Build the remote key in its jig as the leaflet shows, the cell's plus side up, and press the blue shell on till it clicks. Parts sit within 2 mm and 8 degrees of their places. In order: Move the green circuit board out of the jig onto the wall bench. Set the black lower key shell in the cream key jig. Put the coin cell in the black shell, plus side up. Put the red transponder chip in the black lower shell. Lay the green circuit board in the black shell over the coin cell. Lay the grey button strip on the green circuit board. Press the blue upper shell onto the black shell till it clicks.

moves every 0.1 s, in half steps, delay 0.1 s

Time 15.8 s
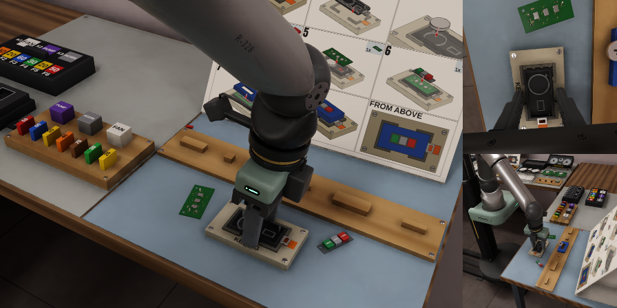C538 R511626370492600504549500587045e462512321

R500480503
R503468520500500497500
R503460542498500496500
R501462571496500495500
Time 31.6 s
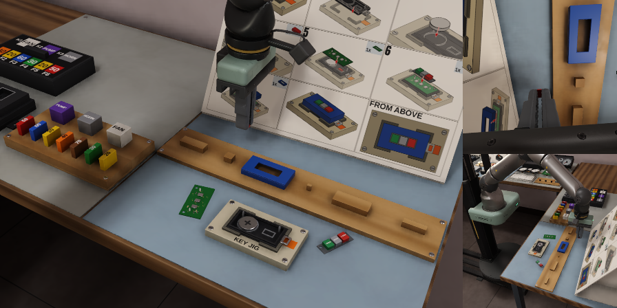C538 R507620420500600500455501411005e443527368

R513494394499504502500
R513496394
R512494393500502500500
R513496391
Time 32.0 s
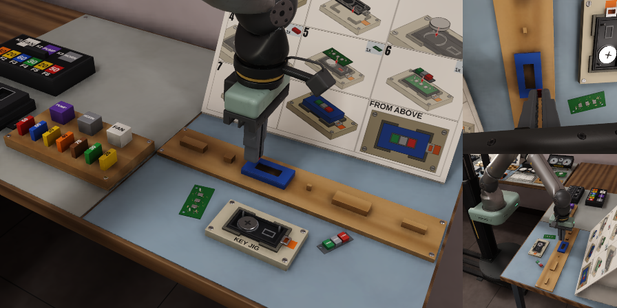C538 R510618396500600501453500412005e443516357

R513496394498502499500
R512500406
R510506419499502502500
R507518445
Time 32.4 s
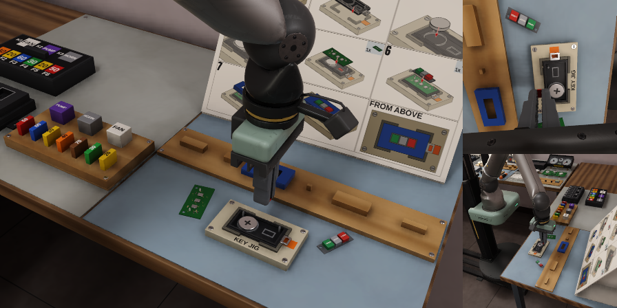C538 R513618374500600500452501412005e443509347

R504528472
R500524490
R500516497
hold
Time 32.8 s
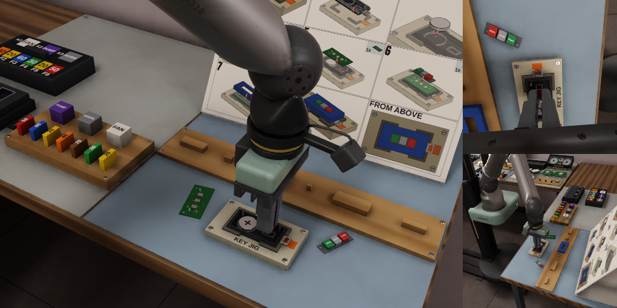C538 R514623368500600500451500413005e445509345

hold
hold
R500502500
R500506500
R500508500
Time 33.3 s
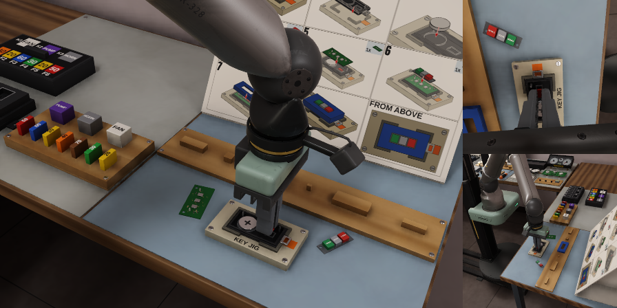C538 R514624368500600500451500413005e446510345

R499506502
R499504502
R500504500
hold
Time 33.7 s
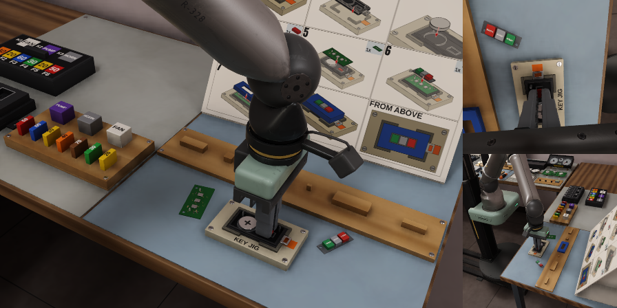C538 R514625368500600500451500413005e446510346

R500502500
hold
hold
R500500500500500500510
R500500500500500500504
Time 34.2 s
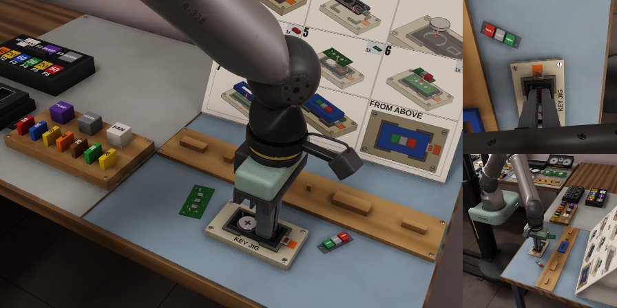C538 R514625368500600500451500413005e447510346

hold
hold
hold
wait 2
R500490500
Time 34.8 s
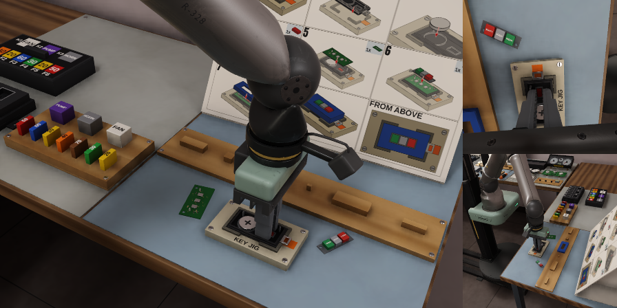C538 R514625368500600500451500413008e447510346

R499482502500498500500
R488476509500486500500
R479476517500472500500
R473482522500452500500
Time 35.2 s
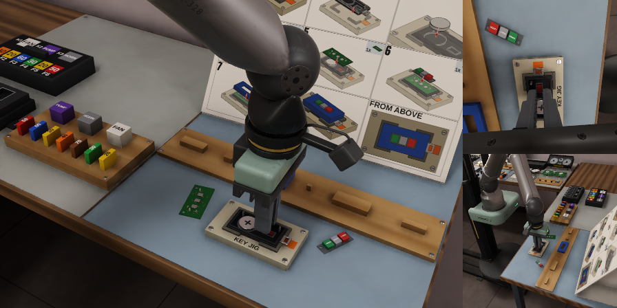C538 R513622369500600500455500410008e445509345

R471490521500434500534
R471494521500428500500
R471496521500426500500
R471498521500426500500
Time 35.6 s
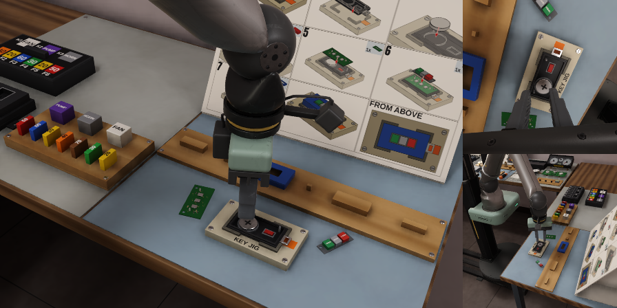C538 R506619374500600500499500400040e442506342

R471498521500428500500
R473496522500428500500
R472496524500426500500
R470500522500426500500
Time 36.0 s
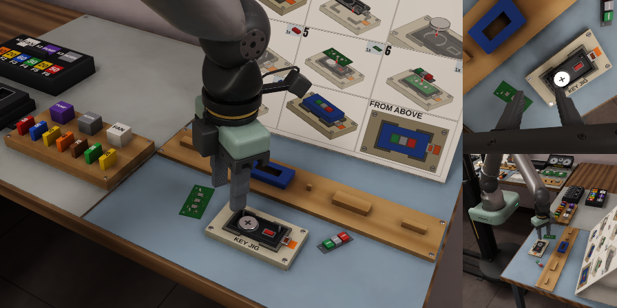C538 R500618379500600500553500415042e441504339

R471502521500428500500
R470502522500432500500
R469508524500438500500
R475518519500462500500
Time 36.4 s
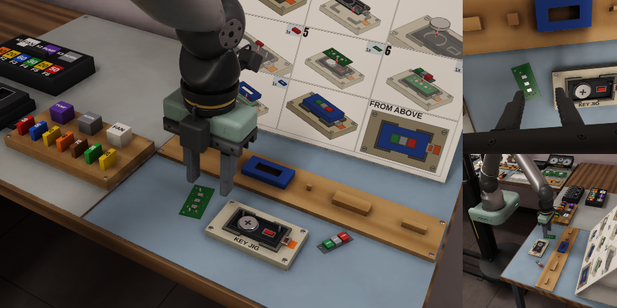C538 R494619384500600500590500456042e440503338

R487526510
R494522505500498500500
R499514502
R500506500
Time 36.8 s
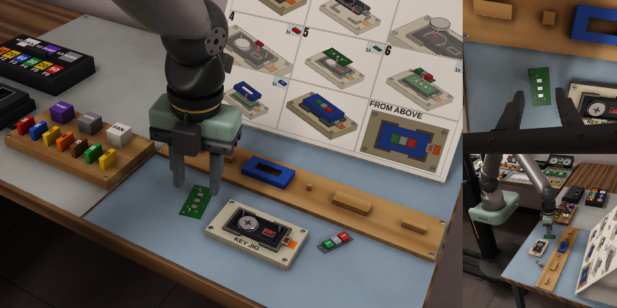C538 R490623386500600500596500472042e441504339

hold
hold
hold
R500510500
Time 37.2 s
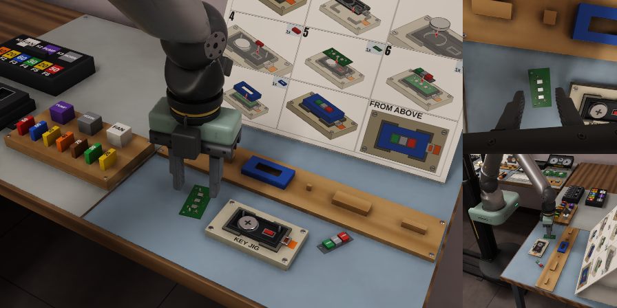C538 R490624386500600500596500472042e441504340

R501522498
R501524498
R500520500
R500514500
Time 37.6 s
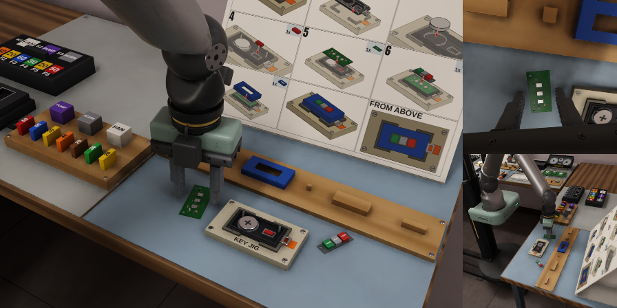C538 R490628386500600500596500472042e443506341

R500510500
hold
hold
R500502500500500500486
hold
